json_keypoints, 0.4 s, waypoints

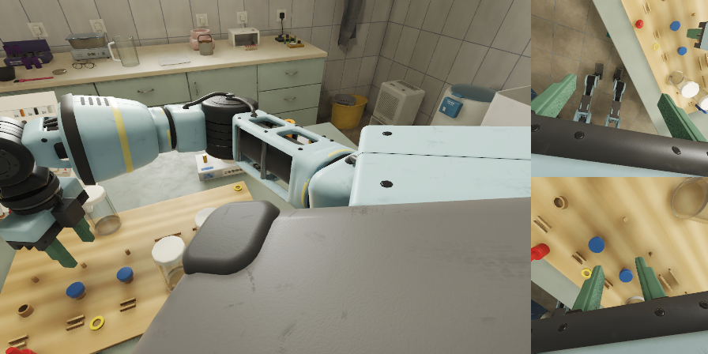R 537 -225 108, -1 0 -100, 27 -96 0, 42. L 431 -34 318, 0 0 -100, 0 -100 0, 110. Base. Head -70 40. Camera 129 -80 503, 26 -72 -64, -94 -34 0
{"right": {"points": [538.7, -224.1, 227.9, 528.6, -194.7, 107.9, 545.6, -254.7, 107.9]}, "left": {"points": [430.9, -34.0, 437.7, 430.8, -98.8, 317.6, 430.8, 31.2, 317.8]}, "base": [0.0, 0.0, 0.000], "head": [-1.221, 0.695]}

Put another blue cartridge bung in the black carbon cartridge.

{"right": {"points": [545.2, -183.5, 205.3, 535.6, -153.7, 85.3, 552.6, -213.7, 85.3]}, "left": {"points": [430.9, -34.0, 437.7, 430.8, -98.9, 317.6, 430.9, 31.1, 317.8]}, "base": [-0.1, 0.1, 0.000], "head": [-1.220, 0.696]}
